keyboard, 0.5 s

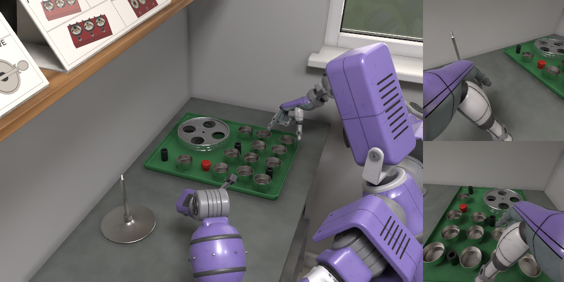R 235 823 1248, -28 87 -40, -81 1 59, 67, tips 15 -9 124, 15 102 125, 6 44 74, -10 40 66. L -26 833 890, 30 85 43, 83 -1 -56, 67, tips 15 9 124, 15 -102 125, 6 -43 75, -10 -40 66. Base. Camera 952, 0 57 82, 100 0 0

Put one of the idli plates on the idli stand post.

R> a96 f16 w37 i2 e1 l2 L> a38 f13 w108 k4 q1 j2
